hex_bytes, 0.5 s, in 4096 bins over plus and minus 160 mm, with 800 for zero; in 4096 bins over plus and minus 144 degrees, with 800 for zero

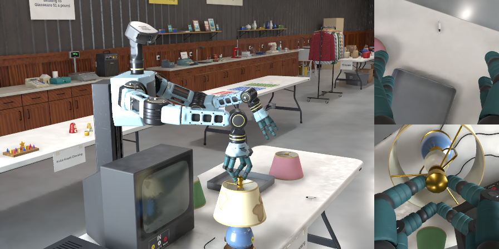R 176 551 1559, 0 100 0, -90 0 -44, 20, tips 19 -18 131, 19 18 131, -19 5 126, -19 -6 126. L 414 527 2131, 51 85 -15, -28 0 -96, 112, tips 19 66 131, 19 -66 131, -19 -66 131, -19 66 131. Base. Camera 857, 0 22 98, 100 2 0

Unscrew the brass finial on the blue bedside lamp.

8878CD7FC8007FE471F33800800800800800800800800800800800800800800800800800800000800800800800800800800800800800800800800800800
